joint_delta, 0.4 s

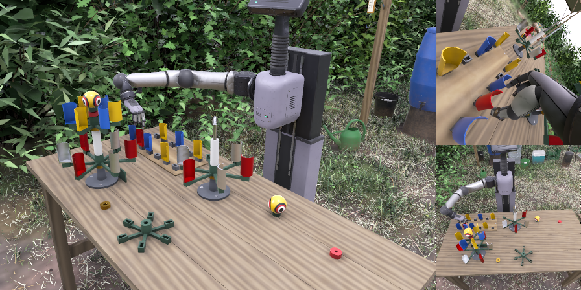R joints 88 66 96 54 -57 -100 -98, 476 -399 120, 0 0 -100, 0 100 0, 35, tips 13 6 104, 13 72 106, 5 37 62, -8 34 55. Torso joints 675. Base. Camera 1212 907 686, -62 -67 -41, -74 67 2

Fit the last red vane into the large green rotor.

R476499489502505530481497t500504500i500497500m500500500r500500500 B500500500
